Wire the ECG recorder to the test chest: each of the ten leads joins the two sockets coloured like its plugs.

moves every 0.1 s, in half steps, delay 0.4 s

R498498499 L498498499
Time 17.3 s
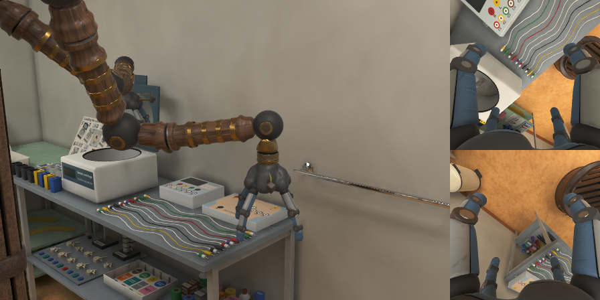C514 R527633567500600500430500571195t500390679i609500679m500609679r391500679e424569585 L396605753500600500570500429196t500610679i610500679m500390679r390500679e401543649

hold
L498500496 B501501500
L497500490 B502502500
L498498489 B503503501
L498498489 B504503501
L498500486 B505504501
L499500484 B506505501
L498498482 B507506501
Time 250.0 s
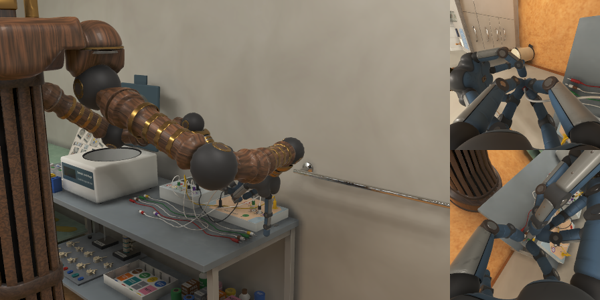C514 R511639636449571549569500572012t500484663i640500662m500516663r356500659e490575515 L506631640552571452415550483006t500512678i511499679m500487679r486500679e384602731

R527484472i501500499 L473498525m498548454
R534474465i499500500 L459498544499496502500
R536470462i499500500e507478497 L447500561499490504500e447512531
R523472474501496498500e508480499 L444502580500484510500e440508536
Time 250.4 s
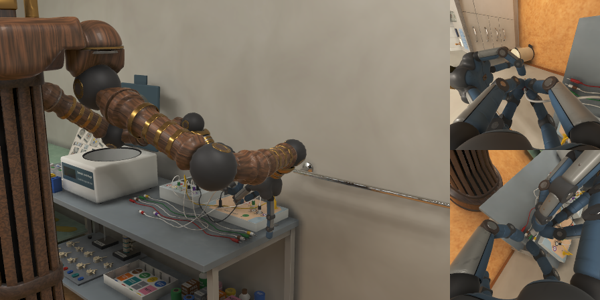C514 R513640633449571549569501572012t500484663i648500656m500516663r354500657e489575514 L505631640552571452415550483005t500512678i511499678m501487678r486500678e383603731

R503476495505492493500i504500496e507492505 L443502595500476514500e440508533
R472478526511484488500i505500496e504506508 L441506608498468520500e438506532
R443476553517476483500e504514512 L439506621498464523500e441500532
R420474576523468477500i503500497e508522520 L437506627500460524500e444496531
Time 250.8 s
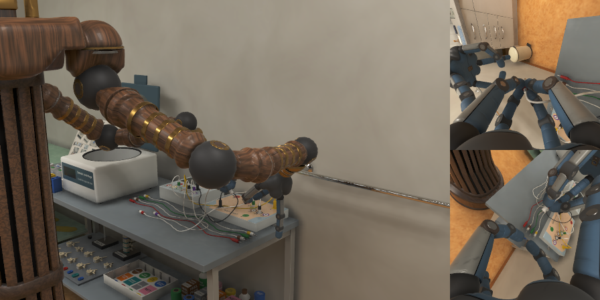C514 R521635626449570549569500572012t500484663i643500660m500516663r354500657e490571512 L496632652553572455415549478005t500512678i511499678m500487678r486500678e371606738

R409470588527462475500e512526528 L438506630500458527500e448492529
R405468590528460474500e516528536 L438506630500460527500e453488528
R409468588528462474500e520526541 L438506630500460527500e455486529
R419472577526468477500e520522541 L438506630500458527500e459484527
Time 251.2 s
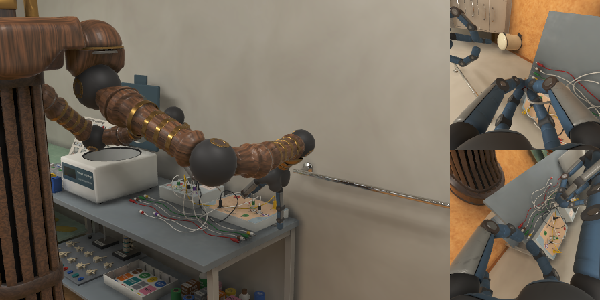C514 R514630633449571549557486581012t500484663i646500658m500516663r354500657e490574514 L484633676552579466417536457005t500512678i511499678m500487678r486500678e355608745

R433476560522474483500e518518537 L438506630502458526500e462480527
R456484538514482490500 L438506630502458526500e466478525
R477492518508492496500 L440506631499458526500e470476525
R490496508504498498500 L440506631499458526500e476472524
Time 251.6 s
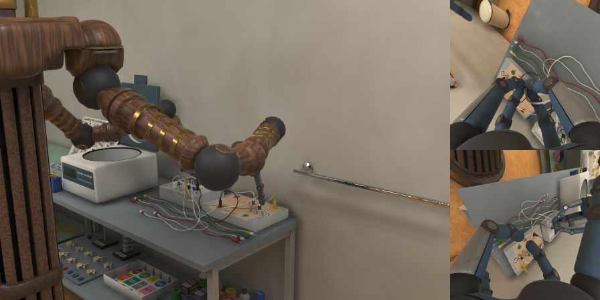C514 R494624653449571548526460588012t500484663i646500657m500516663r354500657e494578522 L470635705544588480429521433005t500512678i511499678m500487678r486500678e344606750

L438506633500458527500e480470525
L437506632502460526500e486468524
L438506630502460526500e488466524
L442506628500460524500i451501452m500548454e496464524
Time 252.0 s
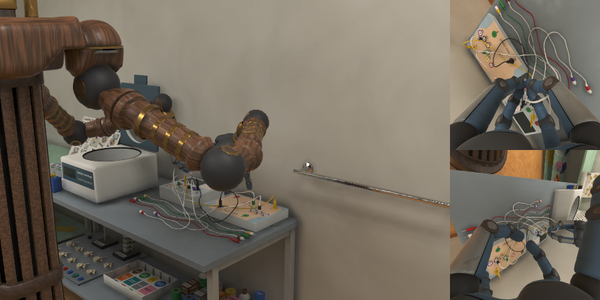C514 R486621660449571549513450586012t500484663i646500657m500516663r354500657e496580525 L457637734532594491451509414005t500512678i511499678m500487678r486500678e335602755

L444506622501460523500e502466521
L450514602501468520500e504474515
L462524578501476516500e508482510
L477540550502484511500e507498500
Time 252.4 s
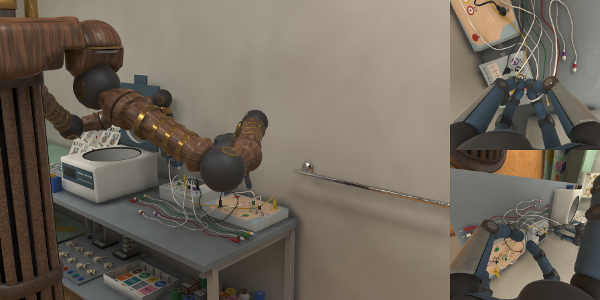C514 R486621660449571549513450586012t500484663i646500657m500516663r354500657e495580525 L443639762515599498478501402005t500512678i511499678m500487678r486500678e331596760

L486554527501492506500e506512492
L493556510502496501500e504518488
L496550502e502518490
L498534499
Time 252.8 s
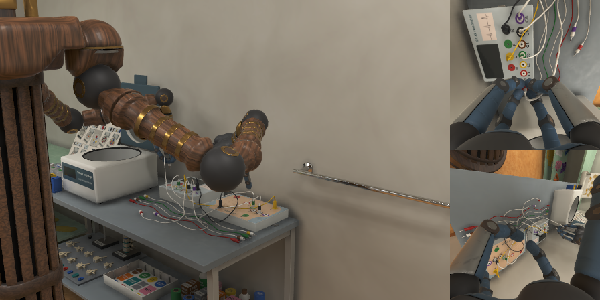C514 R486621660449571549513450586012t500484663i646500657m500516663r354500657e495580525 L433644783502600499500499400005t500512678i511499678m501487678r486500678e331593762

L498516499
L498504499
hold
hold
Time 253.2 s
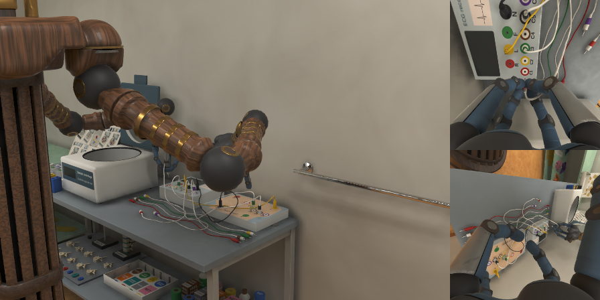C514 R486621660449571549513450586012t500484663i646500657m500516663r354500657e495580525 L432656785500600499503499400005t500512678i511499678m501487678r486500678e331596759

hold
L498500499
L500502497
L501506496
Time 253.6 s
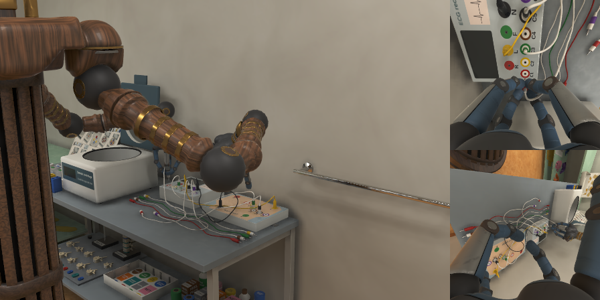C514 R486621660449571549513450586012t500484663i646500657m500516663r354500657e495580525 L432657785500600499503499400005t500512678i511499678m501487678r486500678e331597759

L501510496
L500516497
L498520499
L496522499
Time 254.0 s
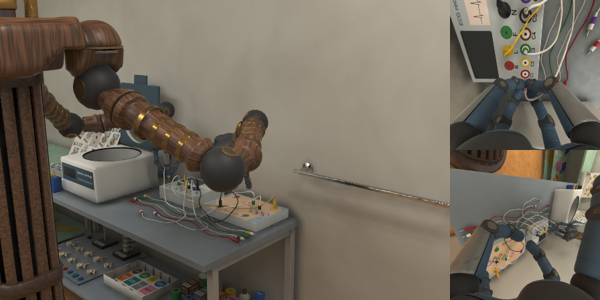C514 R486621660449571549513450586012t500484663i646500657m500516663r354500657e495580525 L432657785500600499503499400005t500512678i511499678m501487678r486500678e331597759

L496522499
L497522500
L498522499
L498526499
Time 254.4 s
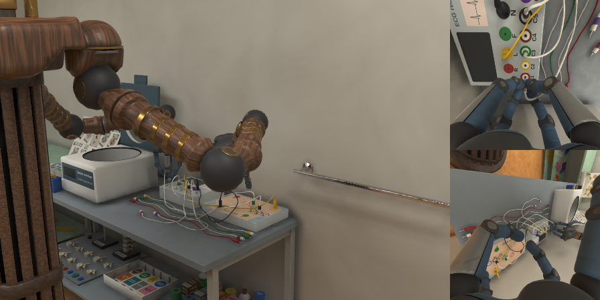C514 R486621660449571549513450586012t500484663i646500657m500516663r354500657e495580525 L433662784500600499503499400005t500512678i511499678m501487678r486500678e332599758

L497526500e504502498
L496530499
L497528500
hold
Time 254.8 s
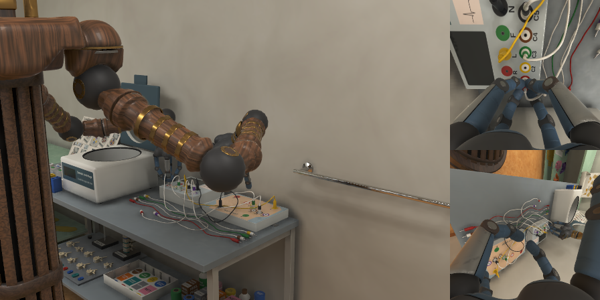C514 R486621660449570549513450586012t500484663i646500657m500516663r354500657e496580525 L433665784500600500503500400005t500511678i511499678m501487678r486500678e332600757

L496530499
hold
hold
hold
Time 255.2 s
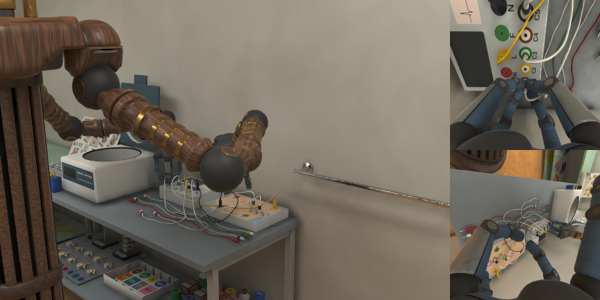C514 R486621660449570549513450586012t500484663i646500657m500516663r354500657e496580525 L433667784501600500503500400005t500512678i511499678m501487678r486500678e332600757

L496520499t500468476i455501459m499544461r546500460
L496512499t500483488i474501480m499526481r528500480
L496506499t500502498i499501496m499502496r503500496
L496502499t500509501i510501501m499492501r493500501
L497498498t500509501i510500501m499491501r492499501
Lt500508502i510500502m499491503r493499502
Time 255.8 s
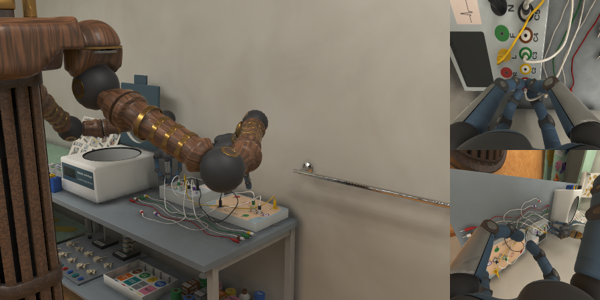C514 R486621660449570549513450586012t500484663i646500657m500516663r354500657e496580526 L433667784500600500502500400005t500512678i511499678m501487678r486500678e332600757

L497494498t500502501i504500501m500497501r497500501
L497490500t500499500i500500501r500500501
L497472500t500498500i498500500m500501500r501500500
R497498500 L497450500m500501500
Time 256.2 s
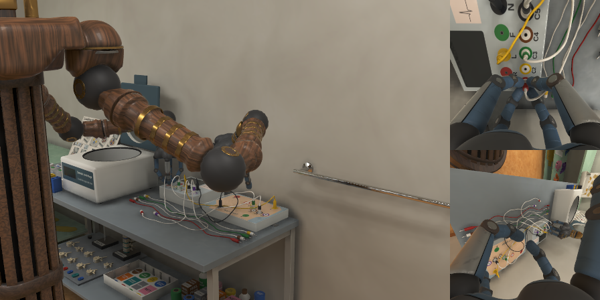C514 R486621661449571549513450586012t500484663i646500657m500516663r354500657e496580525 L433667784500600499503499400021t500521678i520500678m500480678r480500678e332601757

L497426500e505468521
L498412499e507460525
L497416500e509462521
L497430500e510468517
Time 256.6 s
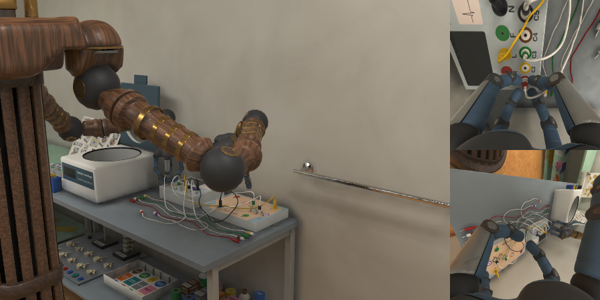C514 R486621660449571549513450586012t500484663i646500657m500516663r354500657e495580525 L433663784500600500503500400023t500521679i521500679m500479679r479500679e331599758

L497456500e507472515
L498478499e505476513
L497492500
L497496500
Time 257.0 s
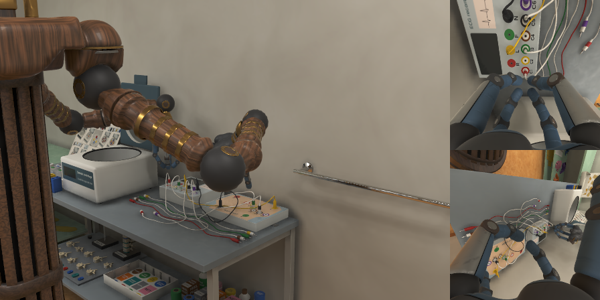C514 R486621660449570549513450586012t500484663i646500657m500516663r354500657e495580525 L433645784501600500503500400022t500521679i521500679m500479679r479500679e331591762

hold
hold
hold
hold
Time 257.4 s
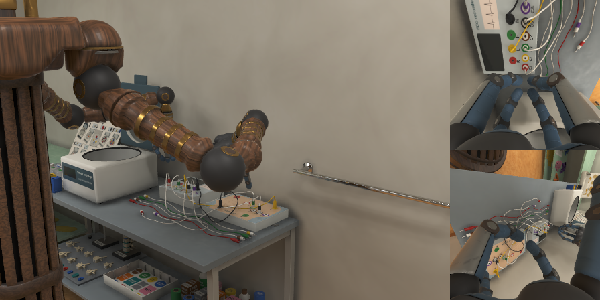C514 R486621660449570549513450586012t500484663i646500657m500516663r354500657e496580525 L433640784500600500503500400022t500521679i521500679m500479679r479500679e331588764

hold
L497500498
hold
L497500500
hold
Rt500499500i499500501
Rt500488508i495500505m500511508r505500504
Rt500460519i483500512m500540519r516500512
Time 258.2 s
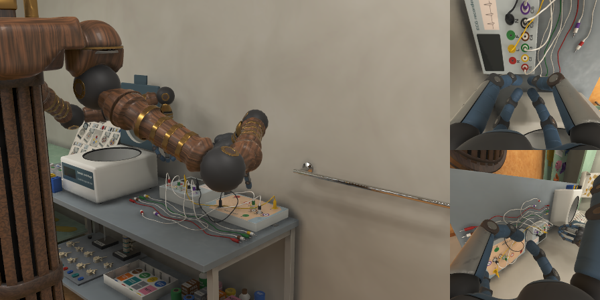C514 R486621660449571549513450586012t500484663i646500657m500516663r354500657e496580525 L433641784500600499503499400022t500521679i521500679m500479679r479500679e331589764

Rt500430519i472500518m500572519r528500518
Rt500426506i470500516m500576507r530500517
Rt500448496m500555496
hold
hold
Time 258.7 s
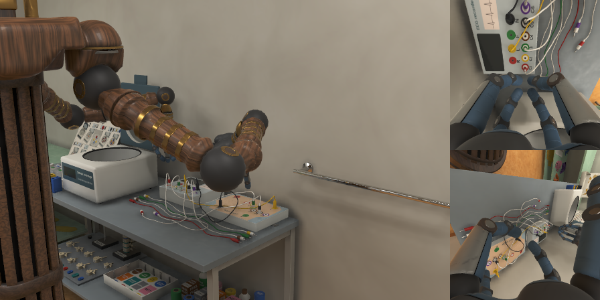C514 R486621660449571549513450586065t500457679i635500666m500541679r364500665e496580525 L433641784500600499503499400022t500521679i521500679m500479679r479500679e331589764

hold
Lt500501500i501500500r499500500
Lt500513504i517500506m500487504r483500506
Lt500542509i560500509m500459509r440500509
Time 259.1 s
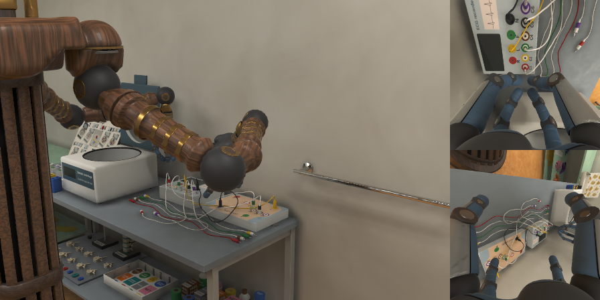C514 R486621660449570549513450586195t500392679i611500678m500608680r389500679e496580525 L433641784500600500503499400022t500521679i521500679m500479679r479500679e331589764

Lt500565505i590500497m500430504r410500497
Lt500563498i595500479m500428496r406500479
Lt500547491i562500477m500450491
Li530500483r470500483
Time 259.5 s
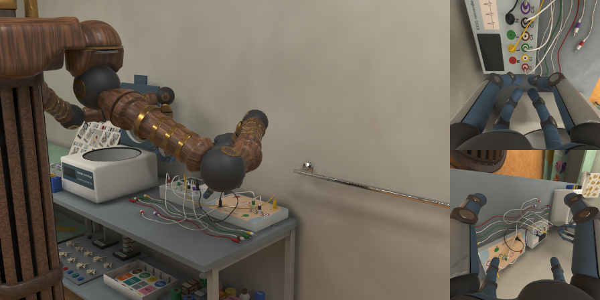C514 R486621660449571549513450586195t500390679i611500678m500609679r390500679e496580525 L433641784500600499503499400038t500530682i531500683m500472681r469500683e331589764

Li510500492r488500491
Li505500496r490500492
Rt500501500i498500501m500499500r502500500 Lt500498500i512500490m500501500r491500492
Rt500507500i492500501m500494500r507500500 L497500498t500485500m500507500
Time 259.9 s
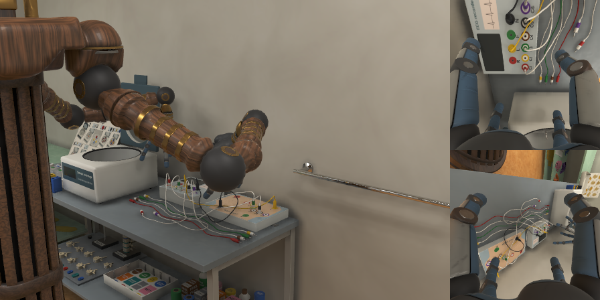C514 R486621660449571549513450586195t500390679i611500678m500609679r390500679e496580525 L433641784500600499503499400189t500604681i633500668m500396681r368500669e331589764

Rt500512500i487500500m500489500r512500500 L495500497500502500500t500487500m500512500
Rt500511500i489500500m500489500r511500500 L493500493500506500500t500491500m500511500
Rt500508499i490500499m500490499r511500499 L490500486500510500500t500495500m500511500
Rt500505500i489500500m500490500r511500500 L484502477500518500500t500496500m500511500e487490505
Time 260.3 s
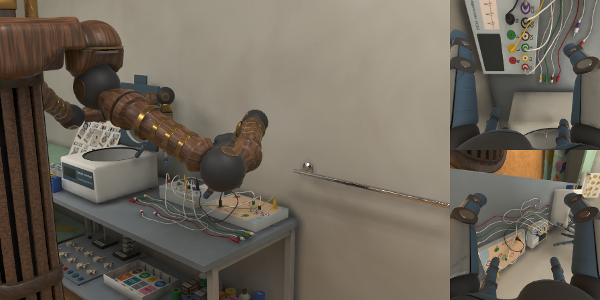C514 R486621660449571549513450586195t500391679i609500679m500608679r391500679e496580525 L433641784500600499503499400196t500608679i640500663m500392679r356500659e331589764

Rt500505500i489500500m500489500r511500500 L479504471500524500500t500495500m500511500e476476513
Rt500506500i488500500m500488500r512500500 L475504466500528500500t500494500m500511500e475480512
Rt500507500i489500500m500489500r511500500 L473504462500532500500t500493500m500511500e475496504
Rt500508500i488500500m500489500r511500500 L473504459498532499500t500492500m500511500e477506498
